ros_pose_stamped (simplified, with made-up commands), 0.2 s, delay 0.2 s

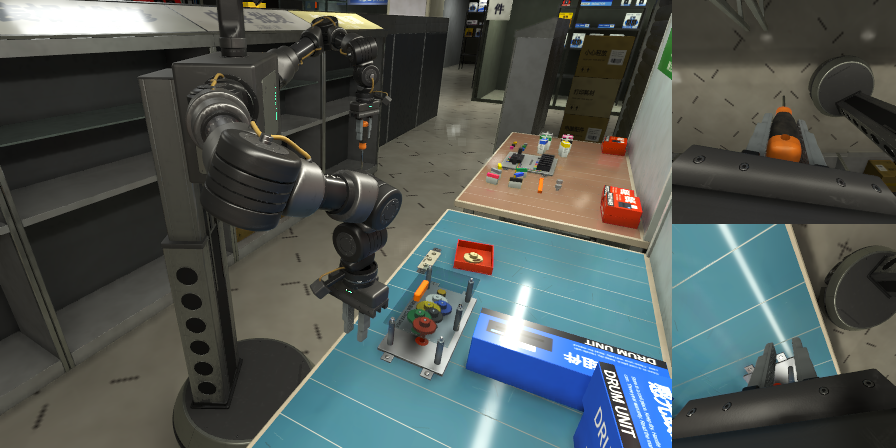R 350 -454 117, 0 0 -100, -74 67 0, 24. L 401 379 290, 0 0 -100, -69 -72 0, 33. Base. Camera 308 -1072 661, 0 89 -45, 100 1 2
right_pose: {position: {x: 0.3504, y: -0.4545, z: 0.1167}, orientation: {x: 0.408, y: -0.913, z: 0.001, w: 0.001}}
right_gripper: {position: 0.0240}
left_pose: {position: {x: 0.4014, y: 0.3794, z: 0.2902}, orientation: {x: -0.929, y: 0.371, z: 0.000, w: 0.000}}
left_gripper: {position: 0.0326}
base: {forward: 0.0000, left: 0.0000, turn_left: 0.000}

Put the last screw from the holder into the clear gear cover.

right_pose: {position: {x: 0.3496, y: -0.4557, z: 0.1166}, orientation: {x: 0.408, y: -0.913, z: 0.001, w: 0.000}}
left_pose: {position: {x: 0.4019, y: 0.3782, z: 0.2909}, orientation: {x: -0.929, y: 0.371, z: 0.000, w: 0.001}}
left_gripper: {position: 0.0013}
base: {forward: 0.0004, left: 0.0000, turn_left: -0.228}
